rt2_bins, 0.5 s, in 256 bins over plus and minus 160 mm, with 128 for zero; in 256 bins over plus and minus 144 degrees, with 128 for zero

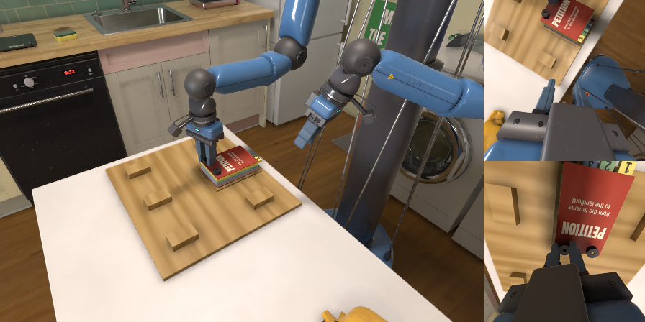R 470 -170 65, 0 0 -100, -32 95 0, 22. L 300 30 174, 30 -26 -92, -92 -33 -21, 37. Base. Camera 789 473 612, -44 -65 -62, -82 57 -1

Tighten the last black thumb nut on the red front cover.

0 128 128 128 128 128 132 156 128 128 128 128 128 128 156 128 128 128
